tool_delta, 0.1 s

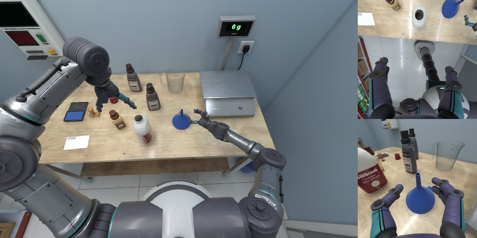R 68 665 426, -70 26 66, 69 0 73, 43, tips 0 -28 96, 8 27 97, -8 27 97. L -182 371 264, 0 100 0, 100 0 4, 83, tips 0 50 96, 8 -49 97, -8 -49 97. Camera 817, 0 86 52, 100 0 0

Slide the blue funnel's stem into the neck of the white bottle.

R497500504500500500499t500501500i500498500m500498500 L500500500
